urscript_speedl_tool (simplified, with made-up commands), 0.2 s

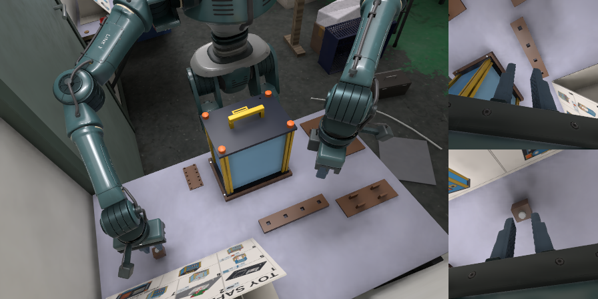R -261 704 196, 0 100 0, -98 0 -21, 24. L 174 545 320, 0 100 1, -33 1 -95, 24. Base. Camera 768, -8 81 58, 100 10 0

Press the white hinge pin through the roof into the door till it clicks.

right: speedl(in_tool([0.000, 0.000, 0.000, 0.00, 0.00, 0.00]), a=5)
right: rq_move(200)
left: speedl(in_tool([0.000, 0.000, 0.000, 0.00, 0.00, 0.00]), a=5)
left: rq_move(200)
set_base([0.000, 0.000, 0.00])
